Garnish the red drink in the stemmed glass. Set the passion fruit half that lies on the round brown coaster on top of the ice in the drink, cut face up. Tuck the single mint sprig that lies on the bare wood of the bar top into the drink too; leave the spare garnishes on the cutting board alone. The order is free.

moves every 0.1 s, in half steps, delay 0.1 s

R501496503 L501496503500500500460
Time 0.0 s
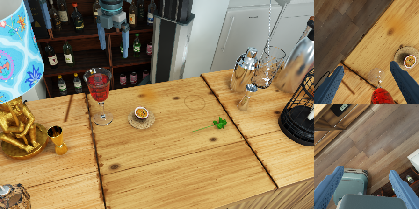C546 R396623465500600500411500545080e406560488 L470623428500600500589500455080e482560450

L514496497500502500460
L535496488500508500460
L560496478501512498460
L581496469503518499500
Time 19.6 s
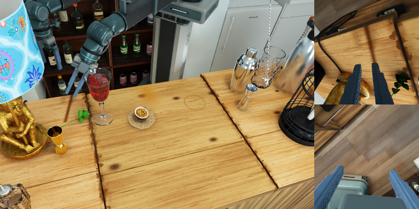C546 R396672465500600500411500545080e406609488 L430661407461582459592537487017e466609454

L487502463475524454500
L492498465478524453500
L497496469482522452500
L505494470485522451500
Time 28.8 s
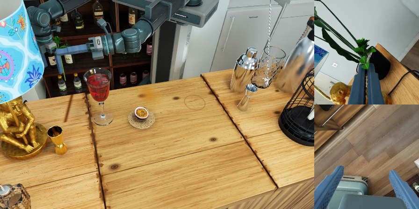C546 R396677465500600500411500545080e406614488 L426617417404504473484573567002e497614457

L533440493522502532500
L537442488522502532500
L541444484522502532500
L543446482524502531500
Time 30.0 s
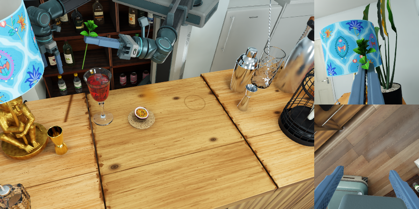C546 R396677465500600500411500545080e406614488 L458594397414467462458506591002e520614444

L520496486
L508496497504498501500
hold
L499496504500500500500
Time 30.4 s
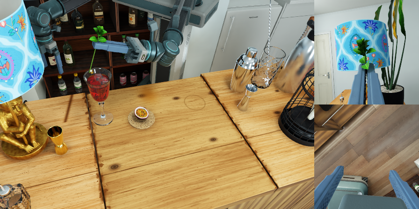C546 R396677465500600500411500545080e406614488 L462594394415467459457499590002e521614444

L499498502
L496510500501500492500
L492526499505500487500
L488536498507500483500
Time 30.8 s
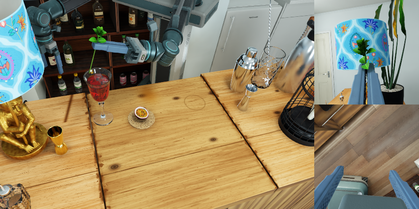C546 R396677465500600500411500545080e406614488 L461596394414470459457500590002e521614443

L486540497507500481500
L486542497510500480500
L486542497510500480500
L487542495510500480500
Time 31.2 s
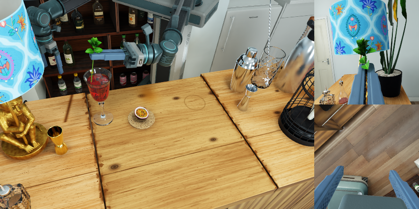C546 R396677465500600500411500545080e406614488 L458606392410486458457500590002e520614443

L487542495508500479500
L489538496507500481500
L490534498508500484500
L490528498507500488500
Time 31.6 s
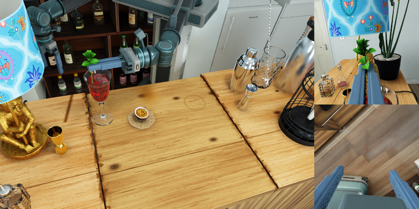C546 R396677465500600500411500545080e406614488 L455615391410500457457500590002e519614442

L492524499504500489540
L496512500503500493540
L499502502501500496540
L501498503500500500540
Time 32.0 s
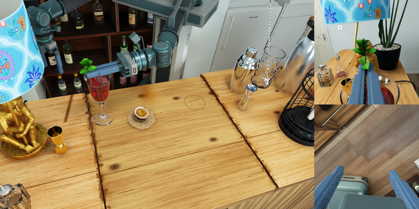C546 R396677465500600500411500545080e406614488 L454619390410506457457501590010e517614441

L501496503500500500540
hold
hold
hold
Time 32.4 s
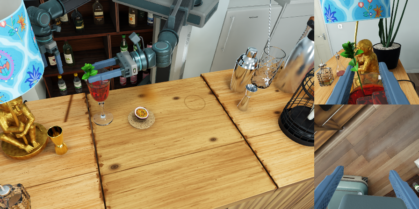C546 R396677465500600500411500545080e406614488 L454619390410507457457501590047e517614441

hold
hold
hold
hold
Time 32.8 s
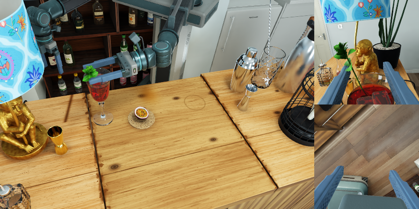C546 R396677465500600500411500545080e406614488 L454619390410507457457501590057e517614441

L503496499500500500523
L506496496
L509496493
L512494496
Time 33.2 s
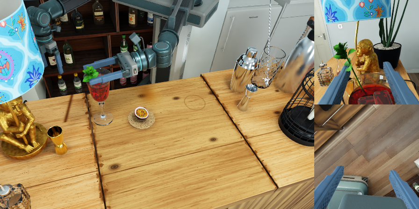C546 R396677465500600500411500545080e406614488 L455619389410507457457500590071e518614440

L521494502
L532492510
L544490519499500502500
L550486526499500504500
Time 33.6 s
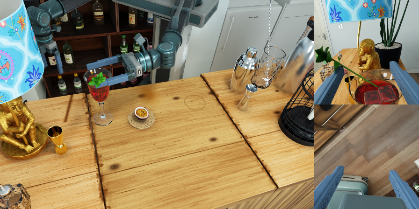C546 R396677465500600500411500545080e406614488 L460619390410506457457500590080e524614442

L546486526499500504500
L536488523497500503500
L520490514
hold
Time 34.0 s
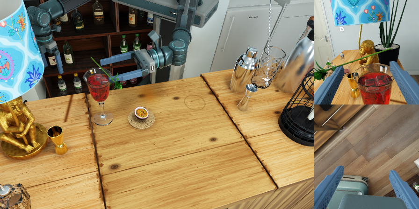C546 R396677465500600500411500545080e406614488 L469617395410503457457501590080e530614446

L501496503
hold
L504496501
L523496492
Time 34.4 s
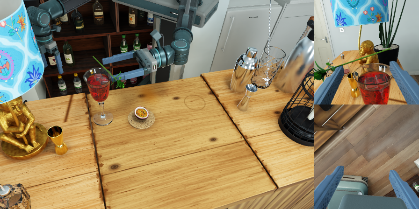C546 R396677465500600500411500545080e406614488 L469617395410503457457501591080e531614446

L545496483500498500500
L566498479500500500500
L574502480501504498500
L584516481504508491500
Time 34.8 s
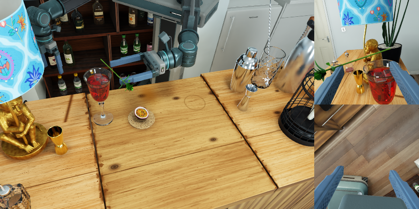C546 R396677465500600500411500545080e406614488 L480617391410504457457501590080e541614441

L589534487505512482500
L588548495509516478500
L582556500510516474500
L573562505512514470500
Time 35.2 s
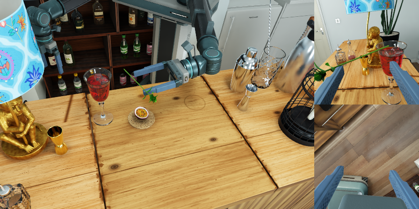C546 R396677465500600500411500545080e406614488 L498625388407517467466501594080e558614433

L565564508512512468500
L551560511512508470500
L539558511511504472500
L532552510511502472500
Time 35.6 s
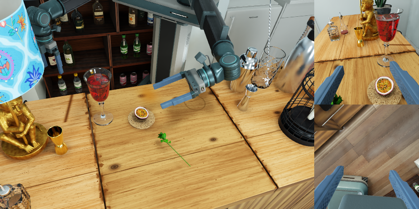C546 R396677465500600500411500545080e406614488 L511639389411539476474500596080e566614429

L531550508508502473500
L533548509508502473500
L535546509508502473500
L538544508508500473500
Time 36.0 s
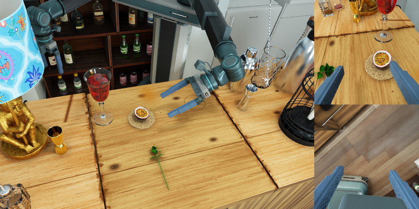C546 R396677465500600500411500545080e406614488 L519651391421559481475498597080e567614428

L538542508506500472500
L540540507506500472500
L540536507506498474500
L536528506504498478500
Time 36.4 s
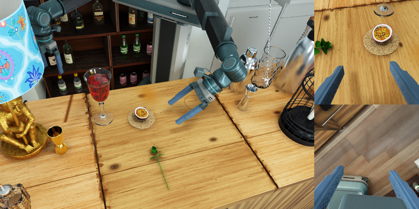C546 R396677465500600500411500545080e406614488 L526660392432572483474498597080e567614427

L528520506503498482500
L516510504
hold
hold
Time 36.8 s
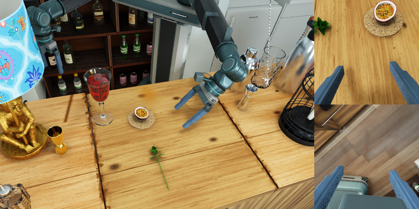C546 R396677465500600500411500545080e406614488 L531664392440579484473499596080e567614427

hold
hold
L481492504501506503494
L460486508502512507500
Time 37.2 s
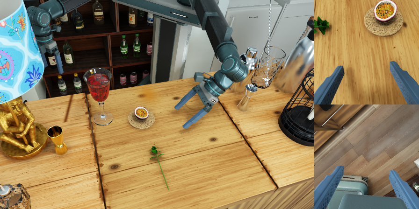C546 R396677465500600500411500545080e406614488 L530664392440578485474499597080e566614427

L438480510502516511500
L427474512503518514500
L424472513504520517500
L428472513504520517500
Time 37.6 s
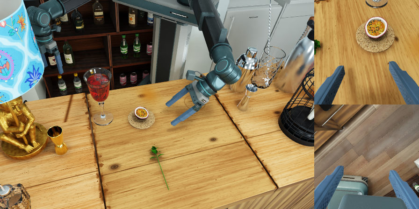C546 R396677465500600500411500545080e406614488 L515660394431572495487495599074e559614423

L444476511502514511500
L463482507502510507500
L481488505
L495492502499502502500
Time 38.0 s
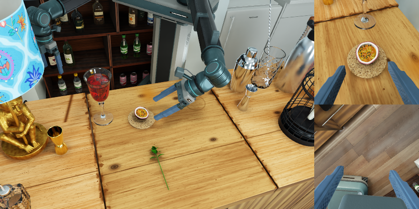C546 R396677465500600500411500545080e407614488 L507657396427568502496493600074e554614420

hold
hold
L482508502501500492500
L463522503500498483500
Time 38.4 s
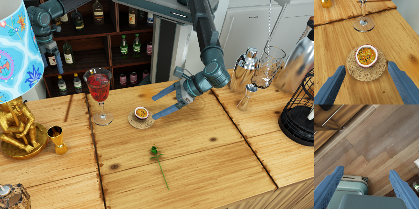C546 R396677465500600500411500545080e406614488 L507657396427568502496493600074e552614419

L452530503500498477500
L458528503500500477474
L470522501499500480500
L481516499499500485500
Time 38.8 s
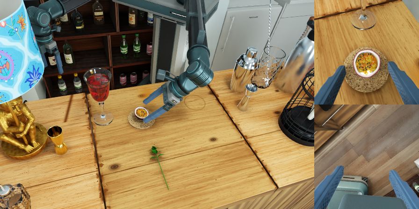C546 R396677465500600500410500545080e407614488 L497664396439579502494494600074e538614419

L491506501499500491500
hold
hold
hold
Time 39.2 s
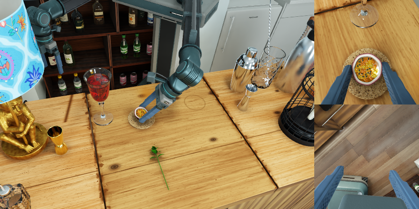C546 R396677465500600500411500545080e406614488 L496666395442582501494494600050e535614419

L499496502
hold
hold
hold
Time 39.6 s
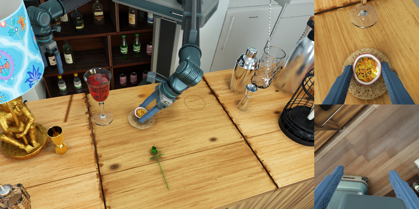C546 R396677465500600500411500545080e406614488 L496666395443582501494494600049e535614419

R499494502 L499494502
R499486502e498490499 L499486502e498490499
R501474503e500478500 L500474504e498478499
R501460503e501466498 L500460504e500466500
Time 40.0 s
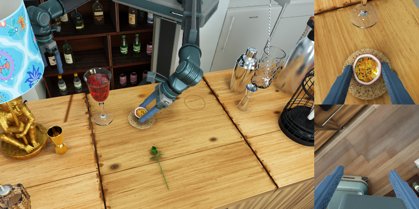C546 R396676465500600500411500545080e406612488 L495665395443582502494494600049e535612419

R501450503e501458498 L501450503e501458498
R499442502e499454497 L500442500e503454497
R499438502e499454497 L499438502e507454498
R501438503e499456497 L501438503e505456498
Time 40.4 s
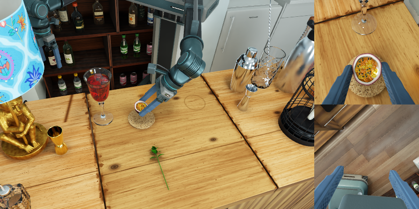C546 R396667465500600500411500545080e406603488 L495655395442581501494494600049e536603419

R501438503e499454497 L501442503e503454499
R501436503e499454497 L501442503e501454498
R499438502e499456497 L499442502e499456497
R499438502e499454497 L499444502e499454497
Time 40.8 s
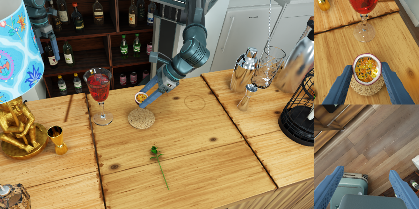C546 R396657465500600500411500545080e406592488 L496645395441581502494494600049e536592419

R499436502e499456497 L499442502e501456498
R501438503e499456497 L500444504e500456500
R501438503e499456497 L501442503e501456498
R501438503e499456497 L501444503e499456497
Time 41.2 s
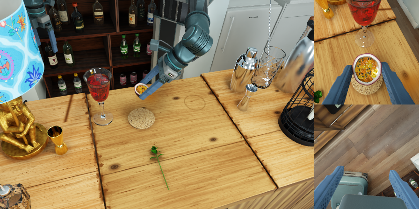C546 R396647465500600500411500545080e406582488 L496635396441581502494494600049e536582420

R499438502e499456497 L499442502e501456498
R499438502e499456497 L499444502e499456497
R499438502e499456497 L499444502e499456497
R501444503e498456499 L501448503e496456499
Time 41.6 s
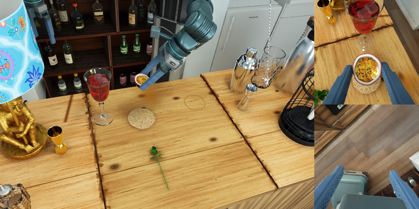C546 R396637465500600500411500545080e406573488 L496625395441581502494494600049e536573419

R501452503e498456499 L500456504e492456499
R501466503e498470499 L499470504e494470500
L499486502
R499496502
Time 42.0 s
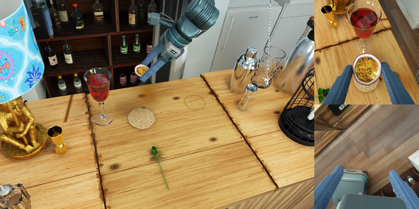C546 R396629465500600500411500545080e407566488 L495618396443582501494494600049e535566419

hold
hold
L500494504
L499494504
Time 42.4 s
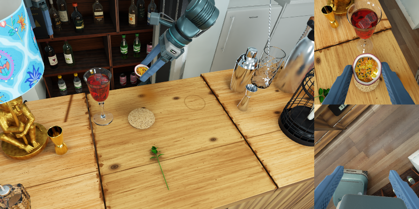C546 R396629465500600500411500545080e406566488 L495618395442582501494494600049e535566420

L482492502501504503500
L459488501502508505500
L434482500501512509500
L416478500498516512500
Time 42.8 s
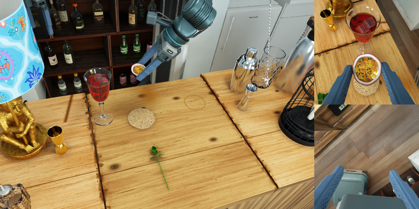C546 R396629465500600500411500545080e406566488 L490617395440580505498493600049e530566417

L408480499494518510500
L413484498490516509500
L434488500492510505500
L454492502493504502500
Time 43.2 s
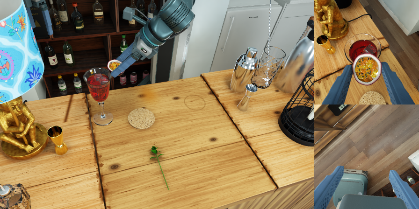C546 R396629465500600500411500545080e406566488 L471614395435576508510498599049e517566414

L476494501
L492494503
hold
hold
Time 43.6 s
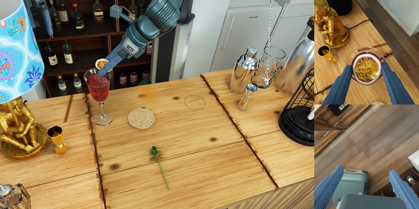C546 R396629465500600500411500545080e406566488 L467614395435576507511500599049e514566415

L496502500498500495500
L491510501498500489500
L490512503499500487500
L497512503499500487500
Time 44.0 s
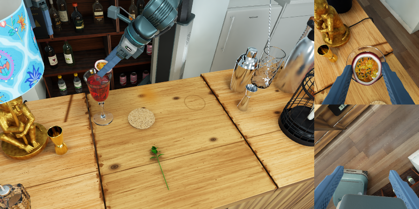C546 R396629465500600500411500545080e406566488 L465617394440580507511500599049e510566415

L499510502498500489500
L499506502498500489500
L499504502499500491500
L499502502498500493500
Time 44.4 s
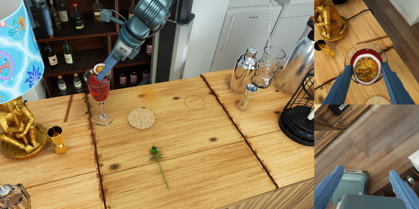C546 R396629465500600500411500545080e406566488 L465619394446584506511500599049e506566415

L499500504500500494500
L500500504500500496508
L501498503499500497500
hold
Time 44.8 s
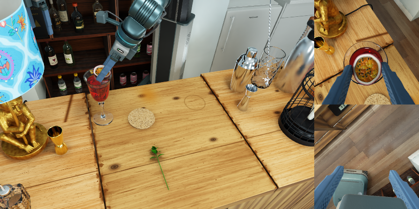C546 R396629465500600500411500545080e406566488 L465620395449586506511500599049e505566415

hold
hold
hold
hold
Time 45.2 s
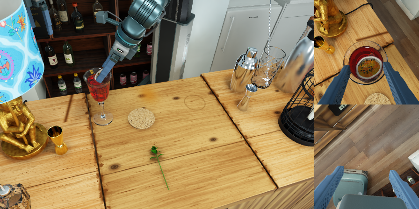C546 R396629465500600500411500545080e406566488 L465620395449586505511500599057e505566415

hold
hold
R501492503 L499490502
R501478503e499482497 L499478502e497482497
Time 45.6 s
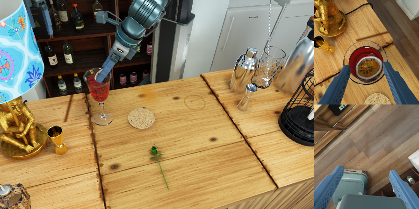C546 R396629465500600500411500545080e406566488 L465620395449586505511500599057e505566415

R501462503e499468497 L501462503e499468497
R501456503e499460497 L501456503e499460497
R501464503e499468497 L501464503e499468497
R499480502e499484497 L501480503e499484497
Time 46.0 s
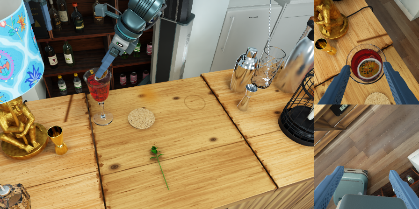C546 R396623465500600500411500545080e407559488 L465614394449586505511500599057e505559415

hold
hold
hold
hold
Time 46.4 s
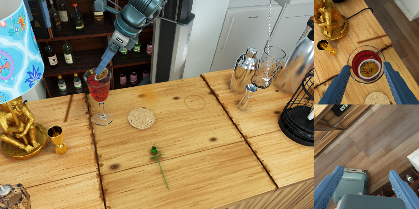C546 R396622465500600500411500545080e406559488 L465613394449586505511500599057e505559415

R501496503 L500502504500496494507
L500508504500492489500
R501496503 L500512506499490485500
L502512505498490482500
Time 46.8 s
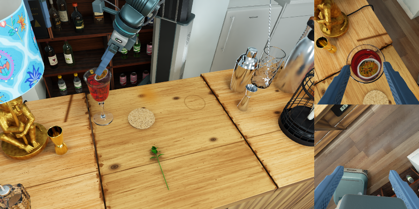C546 R396622465500600500411500545080e406559488 L465615395454589504507500600057e501559417

L502512505499490480500
L502512505499490480500
L502510505500490483500
L500506504499490485500
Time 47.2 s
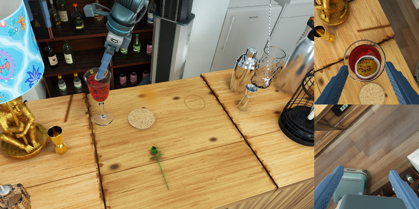C546 R396622465500600500411500545080e407559488 L465618395466594500500500600064e495559419

L499506502499492485500
L499506502500492483500
L499504502500494483500
L499504502500496483500
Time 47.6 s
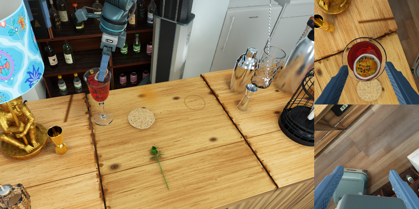C546 R396622465500600500411500545080e406559488 L465620396478597499493500600064e488559420

L499502502500498483500
L501500503502498484500
L501500503502500484500
L501498503501502486500
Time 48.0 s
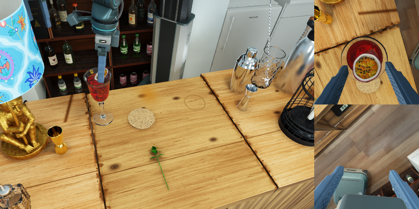C546 R396622465500600500411500545080e406559488 L465621395490599499492500600064e481559419

hold
hold
hold
L502496501
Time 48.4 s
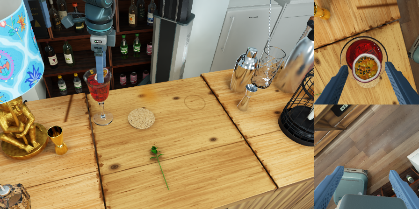C546 R396622465500600500411500545080e407559488 L465622396495600500493500600064e479559419

R501500503 L502498501
L501500503
hold
hold
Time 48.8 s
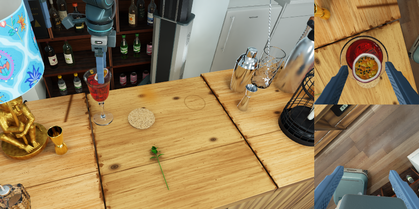C546 R396622465500600500411500545080e407559488 L465622396495600500493500600064e479559419

L500494500500500500484
hold
hold
hold
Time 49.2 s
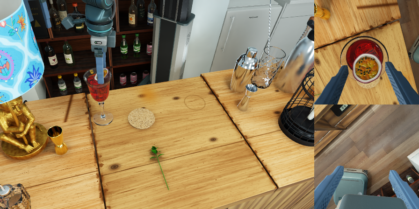C546 R396622465500600500411500545080e407559488 L465622395495600500493500600064e479559418

hold
hold
hold
hold
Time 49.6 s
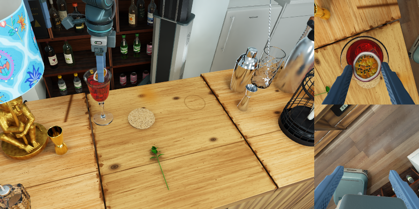C546 R396622465500600500411500545080e407559488 L465622395495600500493500600049e479559418

hold
L502494501500504506500
L502494501501506513500
L502492501502508516500
